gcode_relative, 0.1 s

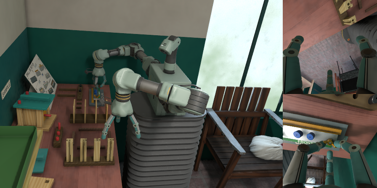R 386 -491 67, 0 0 -100, -35 -94 0, 26, tips 0 -21 146, 19 10 147, -18 10 147. L 339 419 288, 0 0 -100, 0 -100 0, 142, tips 0 82 147, 71 -41 147, -71 -41 147. Base. Camera 493 1381 946, -21 -87 -44, -98 18 10

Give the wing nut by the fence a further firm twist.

T1 G91 G1 X0.1 Y-0.8 Z0.4 A-0.2 B0.0 C3.7 S21.8
